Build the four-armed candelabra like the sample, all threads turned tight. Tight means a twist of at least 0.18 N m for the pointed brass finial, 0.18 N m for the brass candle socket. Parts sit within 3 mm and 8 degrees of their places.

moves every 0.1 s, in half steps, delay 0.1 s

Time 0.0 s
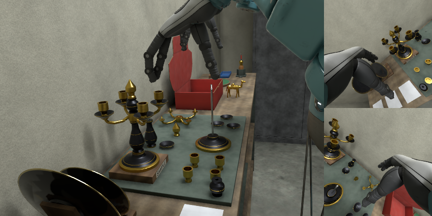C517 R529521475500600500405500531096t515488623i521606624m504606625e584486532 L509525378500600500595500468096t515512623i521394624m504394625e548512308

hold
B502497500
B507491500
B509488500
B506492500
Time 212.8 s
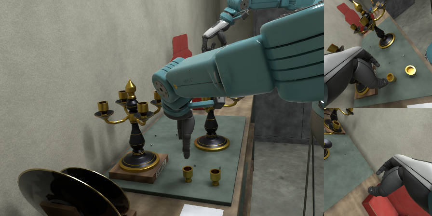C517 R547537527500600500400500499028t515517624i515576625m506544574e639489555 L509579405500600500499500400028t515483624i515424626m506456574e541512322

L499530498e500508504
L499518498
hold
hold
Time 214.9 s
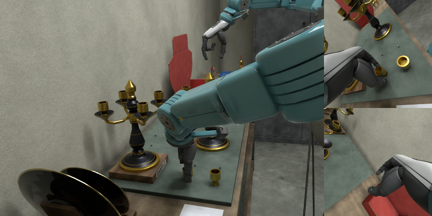C517 R547537527500600500400500499028t515517624i515576625m506544574e639489555 L508593404500600500501500400019t515477624i515431626m506456574e541517324

Lt500496500i500506500
Lt500496500i500502499
Lt500496500i500501499
Lt500501500i500503499
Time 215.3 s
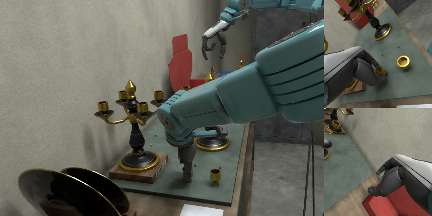C517 R547537527500600500400500499028t515517624i515576625m506544574e639489555 L508592404500600500501500400013t515473624i515435626m506456574e541517324

Lt500494498i501510498m500500499
Lt501487497i502516496m500500497
Lt502482495i503520494
L500498500m500500497
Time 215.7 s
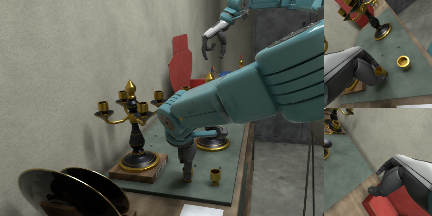C517 R547537527500600500400500499028t515517624i515576625m506544574e639489555 L508593404500600500501500400011t515472624i515437625m506456572e541517324

L500494500t501482495m500500497
L499476498m500500497
L499454498500498500500m500500497
L500428500500488500500
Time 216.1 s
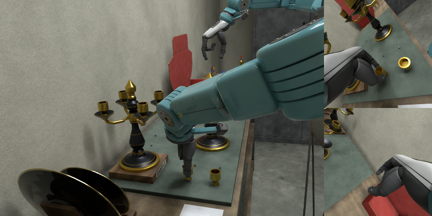C517 R547537527500600500400500499028t515517624i515576625m506544574e639489555 L508588404500600500502500400011t515472624i515437626m506456568e541515323

L501406502500476500500m500500497e508454476
L501394508500470500500e510450475
L502392516501468497500m500500497e504454488
L503396535499466498500
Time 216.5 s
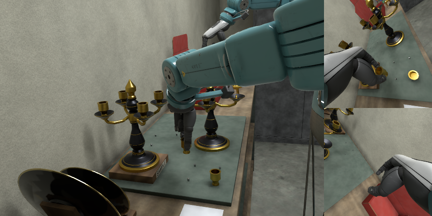C517 R547537527500600500400500499028t515517624i515576625m506544574e639489555 L508566406500600500522500402011t515472624i515437626m506456565e543505318

L504404554500464500500
L505420575500466500500t502482494m500499499
L507434590502466499500
L510448599502464499500
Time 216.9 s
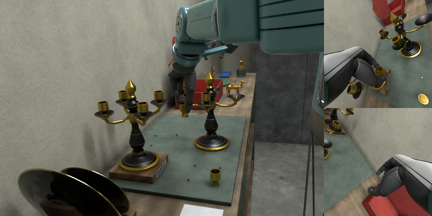C517 R547537527500600500400500499028t515517624i515576625m506544574e638489555 L509550418500600500543500409011t515472624i515437626m506455563e538500324

L514458604500464500500e453472600
L521462604500466500500e459470610
L529462603500466500500e468470613
L538462599502466499500e480468619
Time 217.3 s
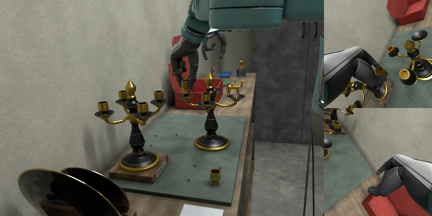C517 R547537527500600500400500499028t515517624i515576625m506544574e638489555 L513541439500600499564500423011t515472624i515437626m506455563e529494344

L547462593502466499500e490466619
L557464587500466500500e501466620
L564466583501466502500e512468620
L566476575501468502500e520474614
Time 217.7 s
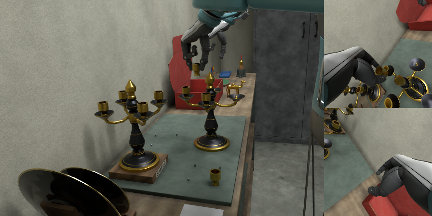C517 R547537527500600500400500499028t515517624i515576625m506544574e638489555 L524533459500600499581499442011t515472624i515437626m506455563e526487370

L560492567502472499500e526482601
L549516554502476499500
L537536541500478500500
L523548526500482500500
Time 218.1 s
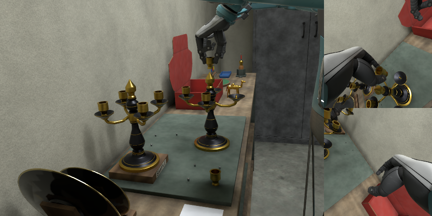C517 R547537527500600500400500499028t515517624i515576625m506544574e639488555 L536534472500600500591500459011t515472624i515437626m506455563e531483391

L511546513500486500500
L504538505
L503528501
L503516501
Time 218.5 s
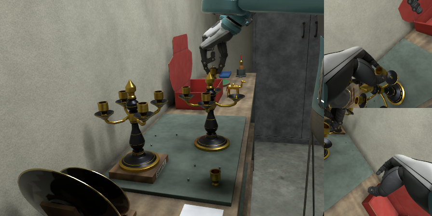C517 R547537527500600500400500499028t515517624i515576625m506544574e638488555 L538542475500600500594500467011t515472624i515437626m506455563e533488399

hold
hold
hold
L499508498503500501500
L501518497503500503500e497516499
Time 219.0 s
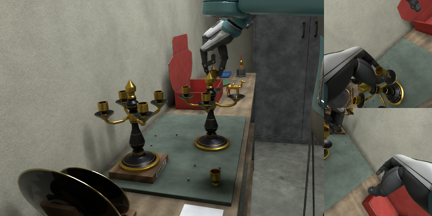C517 R547537527500600500400500499028t515517624i515576625m506544574e639488555 L538544475500600500594500467011t515472624i515437626m506455563e533490399

L501522497501500504500e495530498
L502520499501500504500e499526503
L500514500e500518500
L502510499
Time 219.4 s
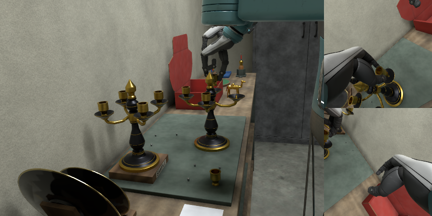C517 R547537527500600500400500499028t515517624i515576625m506544574e639488555 L538548475497600502594503467011t515472624i515437626m506455563e533495399

hold
L500504500
hold
hold
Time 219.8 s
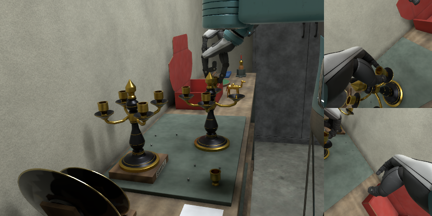C517 R547537527500600500400500499028t515517624i515576625m506544574e639488555 L538550475497600502594503467011t515472624i515437626m506455563e533496399

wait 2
L500500500
L498504501
L498506501
L500506500
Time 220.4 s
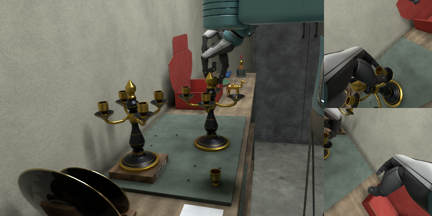C517 R547537527500600500400500499028t515517624i515576625m506544574e639488555 L538550475497600502594503467011t515472624i515437626m506455563e533496399

L500506500
L500506500
L500506500
L500506500
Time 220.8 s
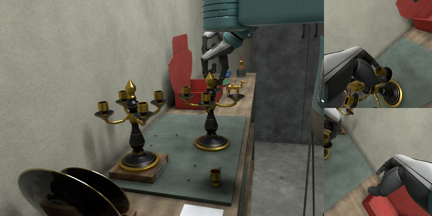C517 R547537527500600500400500499028t515517624i515576625m506544574e639488555 L538552475497600502594503467011t515472624i515437626m506455563e533497399

hold
L502504499
L502504499
hold
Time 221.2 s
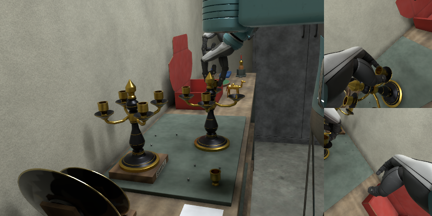C517 R547537527500600500400500499028t515517624i515576625m506544574e639488555 L538552475497600502594503467011t515471624i515437626m506455563e533498399

hold
L500502500499500496500t501485496i503518494
L500502500496508495500t501486496i503517494
L500502500497546497500t501487497
L501502502499584498500i503516495e472494434
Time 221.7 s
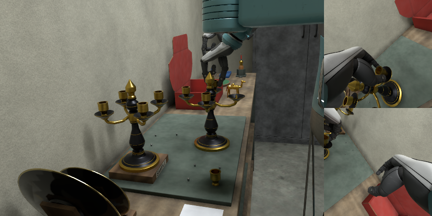C517 R547537527500600500400500499028t515517624i515576625m506544574e639488555 L538552475500600500592500461011t515471624i515436626m506455563e531498396

L500502500499604498500t501487497
L502502499499608498500i502515495
L503502501502600499500t501488497e487496445
L502502499502590499500
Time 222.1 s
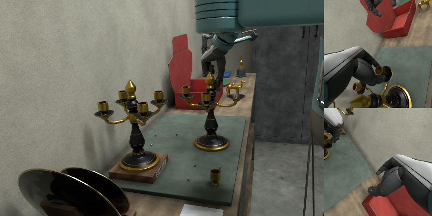C517 R547537527500600500400500499028t515517624i515576625m506544574e639489555 L538552475500600499550499414011t515471624i515436626m506455563e527497384

L502500499500584500500
L500502500500582500500
L500502500502582499500
L500500500500588500500
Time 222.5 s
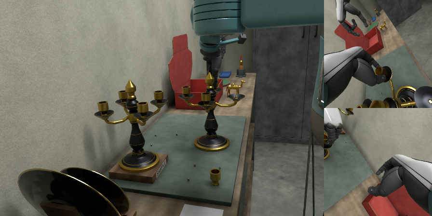C517 R547537527500600500400500499028t515517624i515576625m506544574e639489555 L538552475500600500482500402011t515472624i515436626m506455563e527501381

L500502500500596500500
L502502499500604500500
L502502499500608500500e536506600
L502502499500604500500e548484608
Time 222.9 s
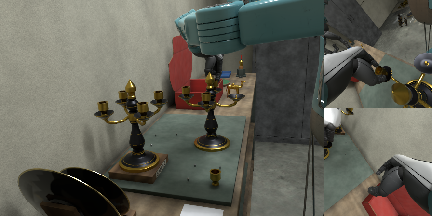C517 R547537527500600500400500499028t515517624i515576625m506544574e639489555 L538552475500600500429500430011t515472624i515436626m506455563e530506391

L500500500501594502500
L500500500499580503500
L500500500499550503500
hold
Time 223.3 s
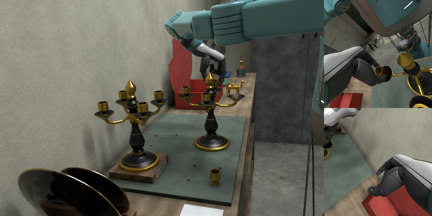C517 R547537527500600500400500499028t515517624i515576625m506544574e638489555 L539552476501600500400501495011t515472624i515437625m506455563e544503416

hold
hold
hold
hold
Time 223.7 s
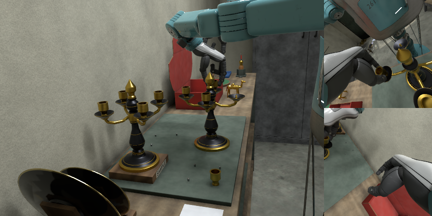C517 R547537527500600500400500499028t515517624i515576625m506544574e639489555 L539552476500600500400500499011t516472624i515437625m506455563e545503417

L497502499
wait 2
L497502497t500490498i502510497
L496500495500494500500t500497499i501504499
L495500498500466500500t500501500i500500499
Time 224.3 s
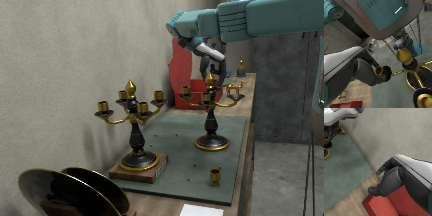C517 R547537527500600500400500499028t515517624i515576625m506544574e639489555 L538552475500600500400500497012t515472624i515436626m506455563e544503416

L497500497500434500500t501502500i500499500e436506413
L497500497500414500500t501503500
L499500498499400498500t500503500i500499500
L500500500502394499500t500503500i500499499
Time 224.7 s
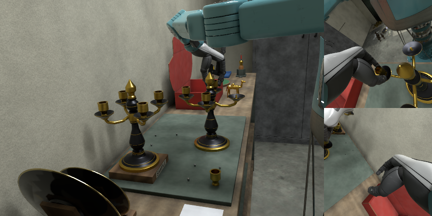C517 R547537527500600500400500499028t515517624i515576625m506544574e639489555 L538553475499600499413499451016t516474624i515432626m506455563e534504401

L502500499502398499500t500501500e469470409
L502498499504404499500e481442434
L502498499504414499500
L502500499501424497500i500499500m500501502
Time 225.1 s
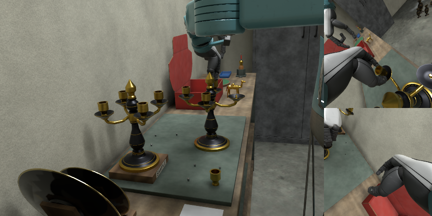C517 R547537527500600500400500499028t515517624i515576625m506544574e639489555 L538553475499600499467499406018t516476624i515431625m506455563e527498383

L502500499501426497500m500501505e503456497
L502500499499424498500m500502507e501492502
L502500499502420499500m500501507e498532505
L499500503503412501500m500500502e501546525
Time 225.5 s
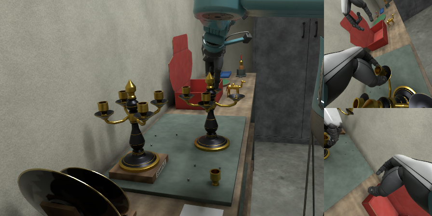C517 R547537527500600500400500499028t515517624i515576625m506544574e638489555 L538553475500600499521499402017t516476624i515430625m506457569e527490381

L497498503501402502500m500500502
L499498503500394500500m500500502
L499498503500390500500
L500500500500390500500m500500502
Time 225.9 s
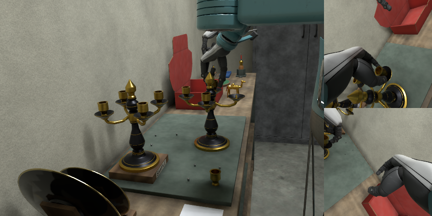C517 R547537527500600500400500499028t515517624i515576625m506544574e638489555 L538552475501600500586500449017t516476624i515430625m506457572e530496394

L500502500498390501500m500499502
L500500500498410501500
L502500499498452501500
hold
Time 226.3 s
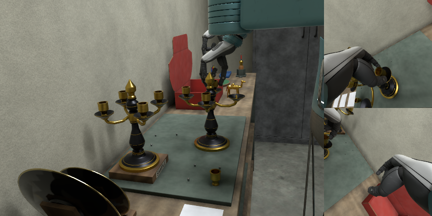C517 R547537527500600500400500499028t515517624i515576625m506544574e638489555 L538552475500600500600500507018t516476624i515430625m506457574e538500408

hold
hold
L501500502500500500500
Lt500499500i500501500
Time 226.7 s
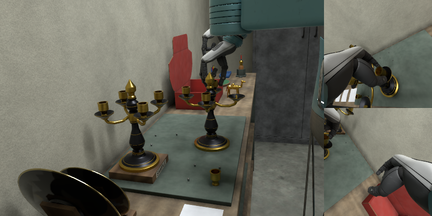C517 R547537527500600500400500499028t515517624i515576625m506544574e638489555 L538552475500600500600500508018t516476624i515430625m506457574e538500408

Lt500496500i500504500
hold
L500500500500502500500t499496500i500504500
L500500500500508500500t499502500i500504500
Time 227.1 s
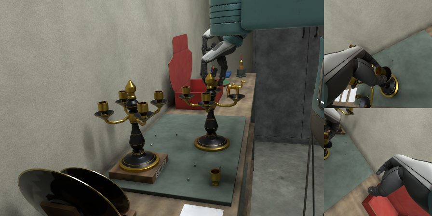C517 R547537527500600500400500499028t515517624i515576625m506544574e639489555 L538552475500600500600500508013t516473624i515433625m506457574e538500409

L498500501500542500500i500504500
L498502501500580500500t500497500i500501500
L499500498500602500500t501491498i501506498m500500498e459486415
L501500497500608500500t501486497i502510497m500500497
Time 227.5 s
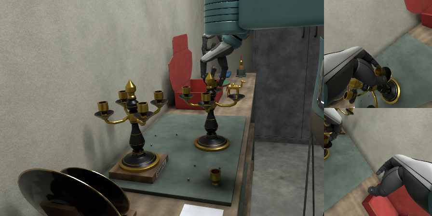C517 R547537527500600500400500499028t515517624i515576625m506544574e639489556 L538553475500600500595500469013t515474624i515435625m506457574e534499402

L502500499500610500500i502511497m500500497
L500500500501610497500t500488497i502512496m500500497e476500421
L500500500501600497500m500500497
L502500499502590499500m500500497e493472466
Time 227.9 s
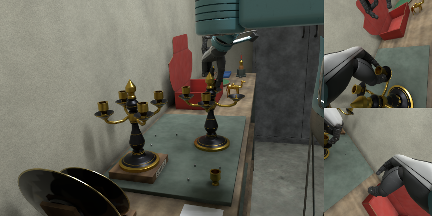C517 R547537527500600500400500499028t515517624i515576625m506544574e639489555 L538553475500600499537499407010t516471624i516436625m506456570e527498382

L502500499502584499500m500500497e499462485
L500498500499580498500
L498498501499578498500m500500497
L498498501500582500500
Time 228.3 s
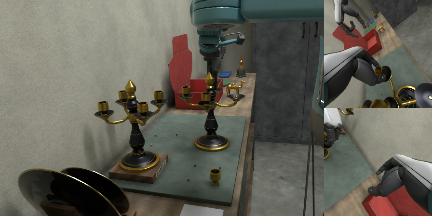C517 R547537527500600500400500499028t515517624i515576625m506544574e639489555 L538553475500600499485499401010t516471624i516435625m507456567e527494380

L500498500500588500500m500500497
L500500500500596500500
L499500498500604500500
L499498498500604500500m500499499e544502603
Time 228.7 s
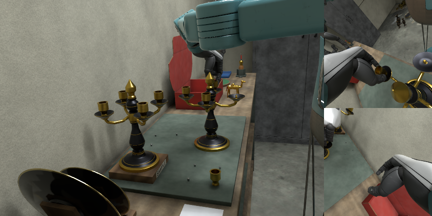C517 R547537527500600500400500499028t515517624i515576625m506544574e639489555 L538553475500600500421500439010t516471624i516435625m507456563e531505394

L497498499500596500500
L497500499501586502500
L499498498501564502500
hold
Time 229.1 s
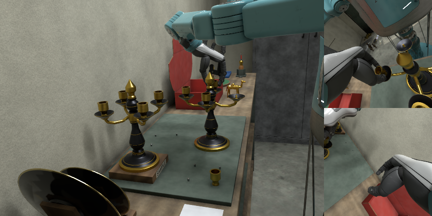C517 R547537527500600500400500499028t515517624i515576625m506544574e638489555 L538553475501600500400501491011t516471624i516435625m507455563e540504411

L497498499498508501500
hold
hold
hold
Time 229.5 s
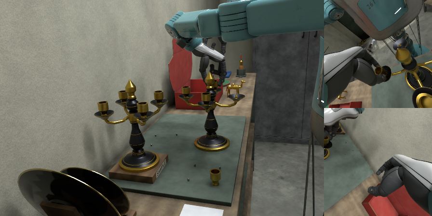C517 R547537527500600500400500499028t515517624i515576625m506544574e639489555 L538553475500600500400500499011t516471624i516435625m507455563e545503417

Lt500495499i501507499
L499500498501492502500t500501500i500501500
L497500499501464502500i500499500
L497500499500434500500t500502500i500499500e436508411
L499500498502414499500t500502500i500498500
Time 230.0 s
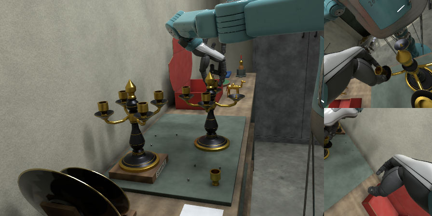C517 R547537527500600500400500499028t515517624i515576625m506544574e639489555 L538553475499600500401499488013t515472624i516433625m507455563e541504412

L500500500502400499500
L502500499501396497500i500500499e457490394
L502500499501398497500i500501499
L502500499502404499500e482442436
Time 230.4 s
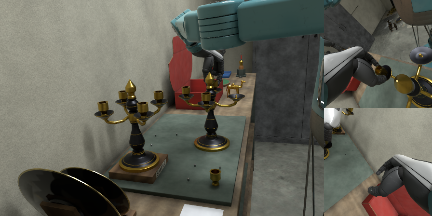C517 R547537527500600500400500499028t515517624i515576625m506544574e639489555 L538553475499600499437498422016t515474624i516431625m507455563e528502386

L502500499502414499500
L502498499504422499500
L502500499501426497500e503456490
L504500499499424498500t500501500m500501503e500500500
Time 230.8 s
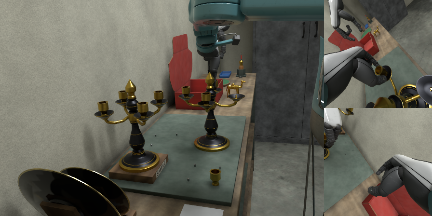C517 R547537527500600500400500499028t515517624i515576625m506544574e639489555 L538553475499600500494500400015t515474624i516432625m507455563e527489381

L503500501500420500500t500502500m500501505e498542511
L499500503502412499500i500500501e501548525
L496498501502402499500t500501500
L499498503501394502500m500500501
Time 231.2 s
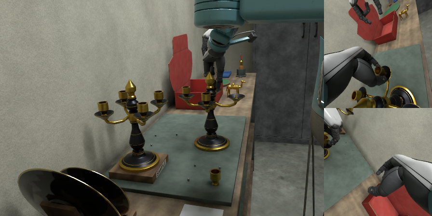C517 R547537527500600500400500499028t515517624i515576625m506544574e638489555 L538553475501600499552499415017t515476624i515431625m507456567e528496386

L501498502501390502500m500500502
L499500503501390502500i500499500
L498502501500390500500m500500502
L502502499498410501500m500500502
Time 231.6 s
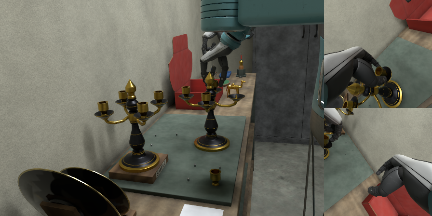C517 R547537527500600500400500499028t515517624i515576625m506544574e638489555 L538552475500600501597500477017t515476624i516431626m507456569e535499404

L504500499498452501500m500500502
Lm500500502
Lm500500502
Lm500500502
